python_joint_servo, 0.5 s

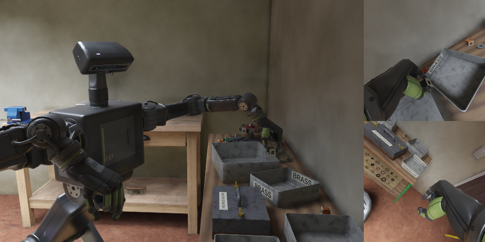R joints 91 95 -68 132 101 -72 10, 339 -309 215, -1 0 -100, 87 50 -1, 13, tips 15 27 124, 15 67 126, 7 43 74, -10 40 66, -21 39 60. L joints 84 86 -75 99 70 -67 43, 474 513 160, 3 -6 -100, -90 -44 0, 10, tips 15 -29 124, 15 -61 125, 7 -45 63, -10 -42 56, -22 -42 51. Torso joints 372. Base. Camera 821 -770 562, -51 83 -21, 85 52 -2
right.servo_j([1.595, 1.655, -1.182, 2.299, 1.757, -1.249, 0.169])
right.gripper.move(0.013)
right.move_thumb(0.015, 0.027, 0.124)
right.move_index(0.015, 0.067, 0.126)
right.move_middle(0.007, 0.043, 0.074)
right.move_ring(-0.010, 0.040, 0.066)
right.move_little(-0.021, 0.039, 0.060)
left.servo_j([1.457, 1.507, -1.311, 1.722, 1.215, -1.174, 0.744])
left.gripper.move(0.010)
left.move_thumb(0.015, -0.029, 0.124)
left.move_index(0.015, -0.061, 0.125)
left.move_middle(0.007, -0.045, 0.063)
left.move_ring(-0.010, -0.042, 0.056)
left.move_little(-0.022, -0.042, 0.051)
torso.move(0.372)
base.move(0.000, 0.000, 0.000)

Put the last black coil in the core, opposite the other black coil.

right.servo_j([1.596, 1.654, -1.180, 2.299, 1.758, -1.251, 0.170])
right.move_index(0.016, 0.067, 0.126)
right.move_little(-0.022, 0.039, 0.060)
left.servo_j([1.498, 1.775, -1.342, 1.666, 1.417, -1.109, 0.453])
left.gripper.move(0.000)
left.move_thumb(0.017, -0.048, 0.117)
left.move_index(0.019, -0.041, 0.117)
left.move_ring(-0.011, -0.042, 0.056)
left.move_little(-0.021, -0.042, 0.051)
